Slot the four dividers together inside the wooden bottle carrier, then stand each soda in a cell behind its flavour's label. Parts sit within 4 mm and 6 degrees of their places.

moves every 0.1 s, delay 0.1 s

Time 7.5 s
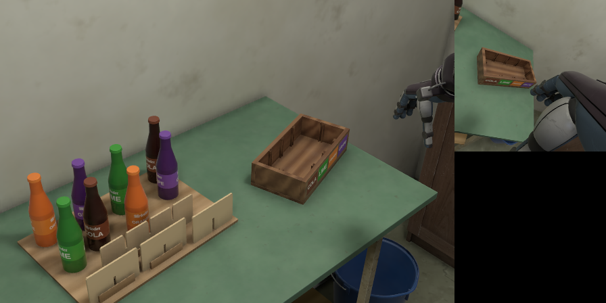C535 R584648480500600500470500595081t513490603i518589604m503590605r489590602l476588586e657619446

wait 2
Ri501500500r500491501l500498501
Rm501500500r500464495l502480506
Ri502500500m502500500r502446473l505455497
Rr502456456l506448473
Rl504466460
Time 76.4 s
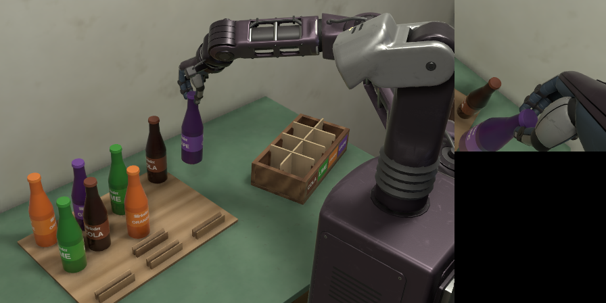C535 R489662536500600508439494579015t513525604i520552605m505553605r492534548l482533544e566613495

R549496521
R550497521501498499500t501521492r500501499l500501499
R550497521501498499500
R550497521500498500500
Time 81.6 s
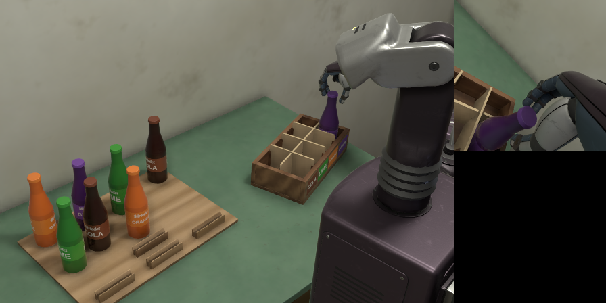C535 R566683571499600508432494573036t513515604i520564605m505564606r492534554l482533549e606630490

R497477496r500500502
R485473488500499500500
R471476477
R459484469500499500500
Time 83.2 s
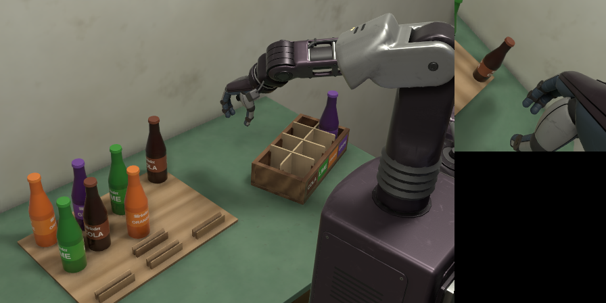C535 R501673524499600508427494568036t513515604i520564605m505564606r492534556l482533550e585620496

R452500464e457495503
R452499463500499500500e454494500
R451499463500498500500e452494497
R451499464e451496494
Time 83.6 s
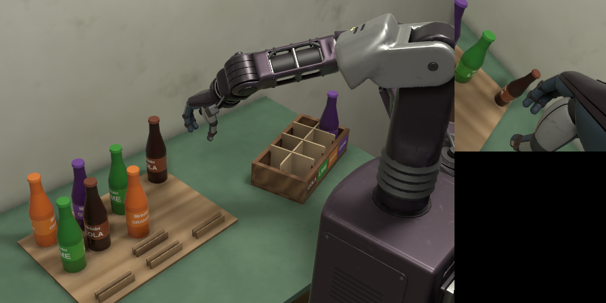C535 R482673510499600508426494567036t513515604i520564605m505564606r492534556l482533550e566617496

R452499464e452497491
R453500464500499500500e451497487
R455499465
R463499471500499501500
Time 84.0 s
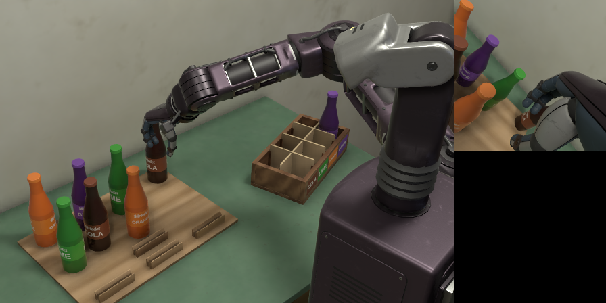C535 R462673496499600508425494566036t513515604i520564605m505564606r492534556l482533550e546616491

R473499479500499501500
R486499489
R496499495
hold
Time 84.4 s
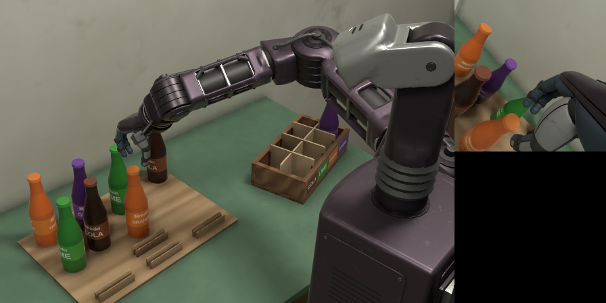C535 R455673490498600508424494565036t513515604i520564605m505564606r492534556l482533550e539617488

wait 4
R500500499
hold
R501500499
hold
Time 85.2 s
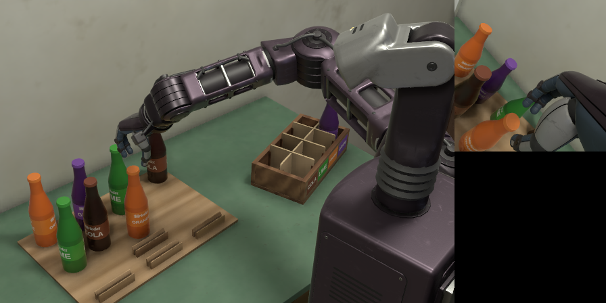C535 R455673491498600508424494565036t513515604i520564605m505564606r492534556l482533550e539617488

R500499499
hold
R498505500
R494516504
R493524505
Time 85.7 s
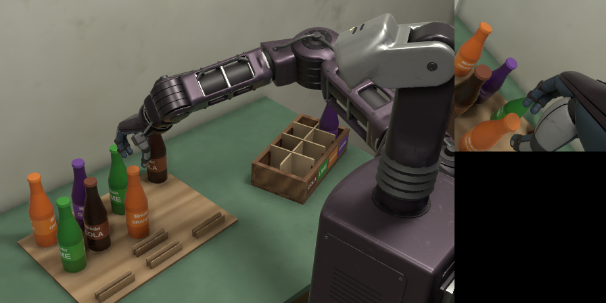C535 R454677492498600507424494565036t513515604i520564605m505564606r492534556l482533550e538619488

R495526502
R499521499e496509499
R501510499
hold
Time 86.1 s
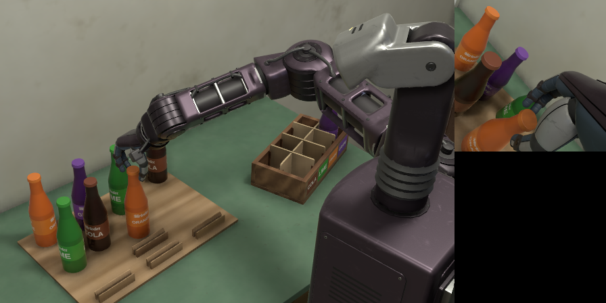C535 R453684492498600507424494565036t513515604i520564605m505564606r492534556l482533550e536623487

R500499499
hold
Rt500505500i500495500m500494499
hold
Ri500495500
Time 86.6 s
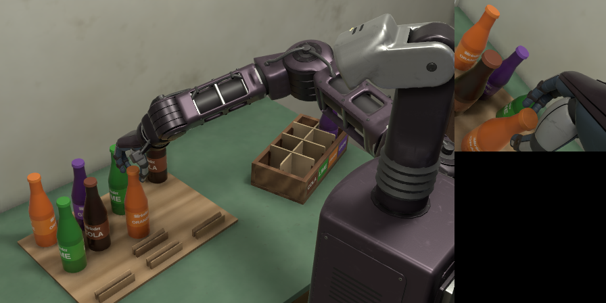C535 R453684493498600507424494565031t513517604i520561605m505561605r492534556l482533550e536623487

Rt500504500i500495500m500495500
Rt500504500i500495500
Ri500495500m501496500
Rt500504500i500494500m501495500
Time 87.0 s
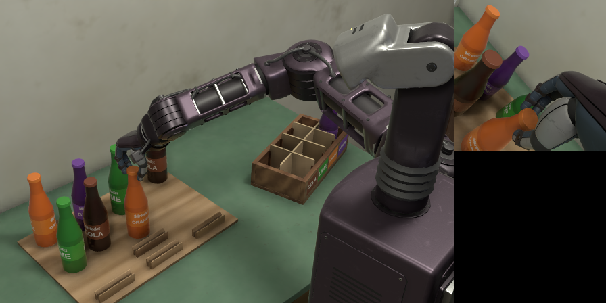C535 R453684493498600508424494565021t513522604i520555605m505556605r492534556l482533550e536623487

Rt500499500i499499500m500497500
Rt501508498i499496499m500497499r500500499l500500499
Rt501517495i498493497m499494497r500500497l500500498
R500497498t502523492i498490496m499491495l501500498
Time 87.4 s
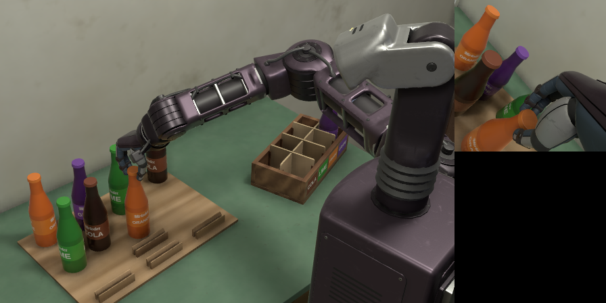C535 R453684493498600508424494565017t513524604i520553605m505554605r492534555l482533549e536623487

R501482499500499500500i498490496l501500498
R503465500500498500500i499488496m500490495r500500498l501500498
R508457503m500490496r500500498
R514459506r500500498l500500498
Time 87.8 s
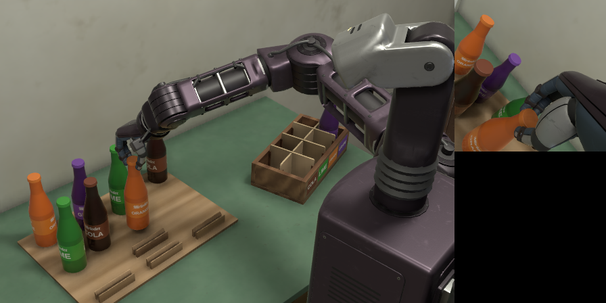C535 R455672494498600507423494564015t513525604i521552605m505553605r492534551l483533547e539618488

R522466512500498500500r500500498l500500498e526483508
R529473516500496500500e533485510
R537481521500495500500r499500498l500500498e541492512
R542486525501494500500e546497512
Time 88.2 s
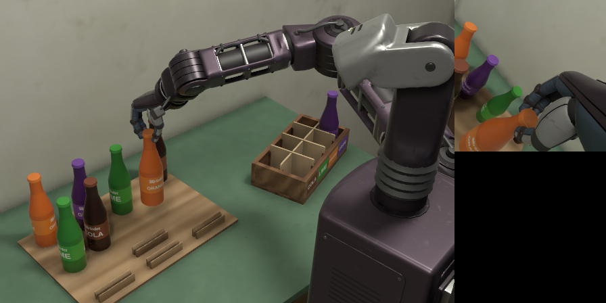C535 R465663500498600507420494560015t513525604i521552605m505553605r492533550l482533545e552613492

R545491527500494500500e550502511
R547495527500494500500r500501499l500501499e550505508
R547497527500494500500e550508505
R548498528500494499500e547510502
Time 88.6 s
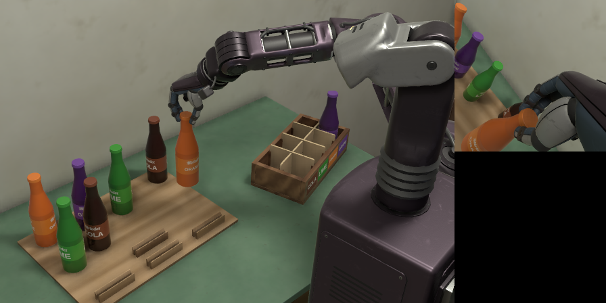C535 R484662512497600507416493553015t513525604i521552605m505553605r492534548l482534544e573615496

R548498529500493499500e546511499
R548498528500493500500r500501499l500501499e544510496
R548497528501494500500
R548497528501494500500
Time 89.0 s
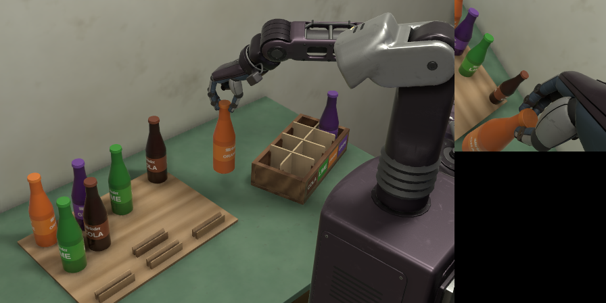C535 R506662526496600507411493544015t513525604i521552605m505553605r492535547l482535543e591619495

R548497528500493500500
R548498529500493500500
R548497529500493499500
R548498528501494499500
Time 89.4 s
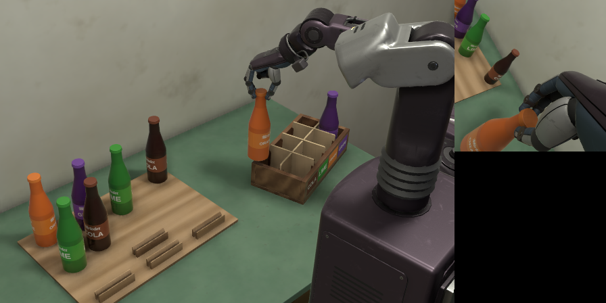C535 R523662537496600506407494537015t513525604i521552605m505553605r492535547l482535543e603624491

R548497528501494500500
R547497528501494500500
R547497528500494499500
R544498526500495499500
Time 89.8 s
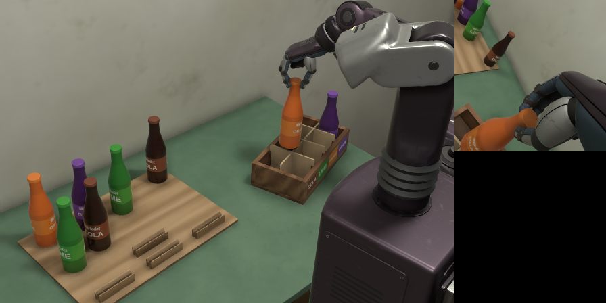C535 R543662550495600506404493529015t513525604i521552605m505553605r492535547l482535543e608626490

R538498522501495500500
R531498518501496500500e492496503
R521497512
R513496506501499499500
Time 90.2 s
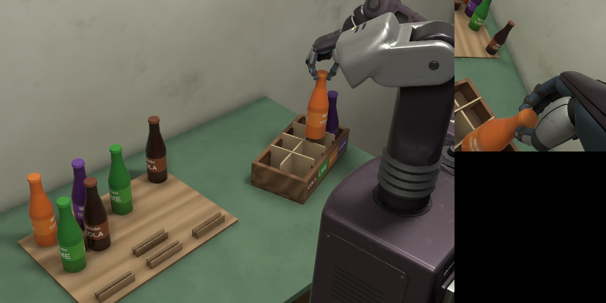C535 R556662558494600506403493524015t513525604i521552605m505553605r492535547l482535543e605625491

R505497501
hold
hold
hold
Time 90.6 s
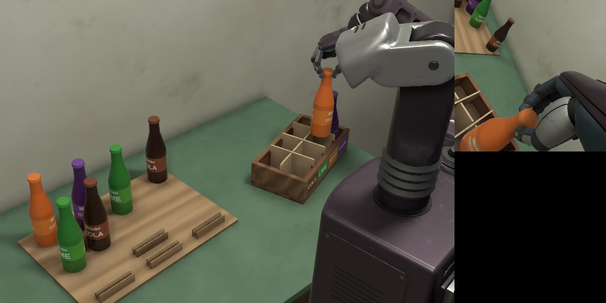C535 R558662559495600506403494523015t513525604i521552605m505553605r492535547l482535543e605625491

hold
R501502498
R502507497
R502512496
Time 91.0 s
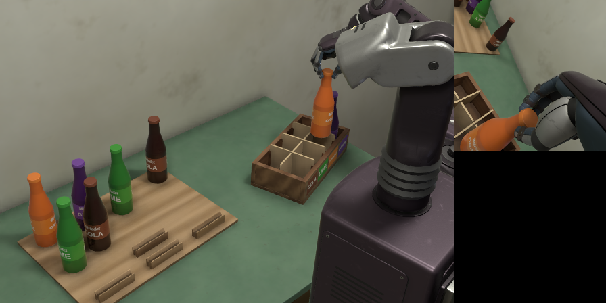C535 R558663559495600507403494523015t513525604i521552605m505553605r492535547l482535543e605626491

R502516496
R502522497
R502528497
R501530497
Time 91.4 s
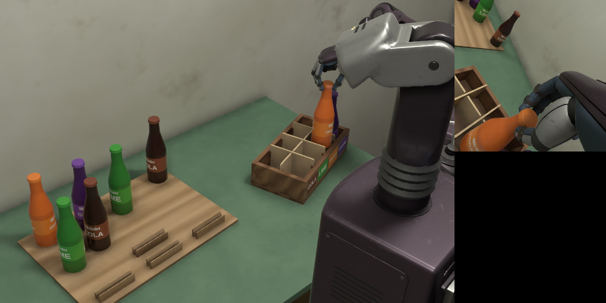C535 R559673558495600506403494523015t513525604i521552605m505553605r492535547l482535543e607629490

R500527497
R500520497t503521493i497489496m500489495r500501500
R500513498
R500505498500500500500
